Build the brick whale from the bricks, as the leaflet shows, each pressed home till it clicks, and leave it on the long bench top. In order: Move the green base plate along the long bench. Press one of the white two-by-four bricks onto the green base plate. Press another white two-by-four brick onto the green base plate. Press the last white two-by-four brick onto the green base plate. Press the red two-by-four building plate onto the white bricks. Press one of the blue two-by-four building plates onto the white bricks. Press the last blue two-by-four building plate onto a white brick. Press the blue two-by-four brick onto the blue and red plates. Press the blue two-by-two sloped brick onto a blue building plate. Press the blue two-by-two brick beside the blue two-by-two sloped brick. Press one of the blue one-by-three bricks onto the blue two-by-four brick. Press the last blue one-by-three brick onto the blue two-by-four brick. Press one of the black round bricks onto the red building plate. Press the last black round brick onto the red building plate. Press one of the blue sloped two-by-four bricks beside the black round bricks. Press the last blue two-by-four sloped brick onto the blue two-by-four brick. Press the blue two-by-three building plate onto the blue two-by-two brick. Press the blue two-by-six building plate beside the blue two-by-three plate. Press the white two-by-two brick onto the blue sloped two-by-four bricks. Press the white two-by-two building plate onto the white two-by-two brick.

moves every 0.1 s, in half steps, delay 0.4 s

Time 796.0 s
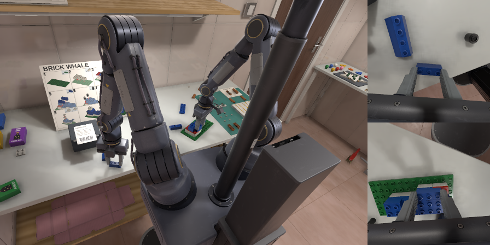C539 R542673458500600501441501419040e572544441 L450681394500600500600500498040e466545386

R502492499 L581468571500554500500e564486500
R505478502 L592480577500562500500
R508460510 L592484577500568500500
R522454530 L589486576502570499500
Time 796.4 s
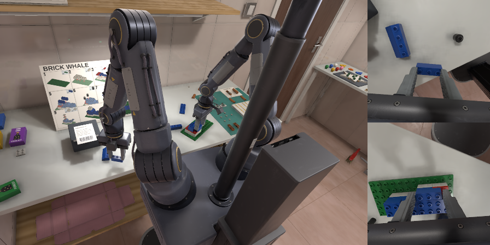C539 R542672458500600501441501419049e573544440 L457670400500600500598500479040e480538381

R539460554 L584488574502568499500
R556474578 L581488573501568497500
R564484594 L580488569499568498500
R571490602 L580488569500568500500
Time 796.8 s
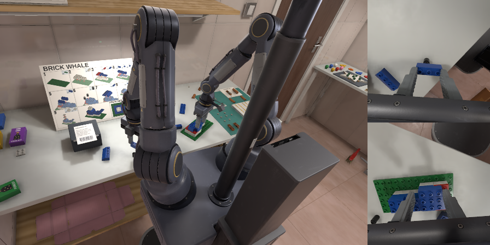C539 R544666461500600501441501419049e579541438 L475666417499600500577500436040e491538384

R571492602 L579488567502568499500
R569492598 L579488567502568499500
R568492599 L578488570500568500500
R570490600 L584488574500568500500
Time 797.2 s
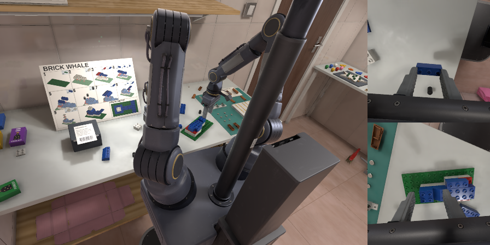C539 R554662477500600501441500419049e589543441 L490664430500600499543500410040e498540388

R571492602 L587488577499566498500
R569492598 L584488574501560497500
R567492597 L580492569502554499500
R559490587 L567504557502544499500
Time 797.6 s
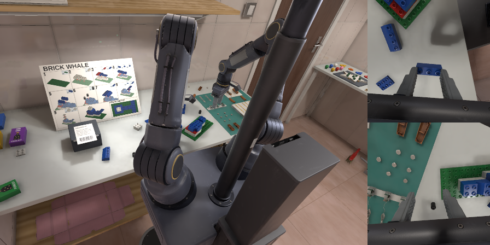C539 R569660499500600500441500419049e594549448 L507662445499600500494500400040e503545395

R553492577 L554518544502532499500
R545492565 L532526529499520498500
R535494551 L515526512500512500500
R523494534500500500500 L503518501
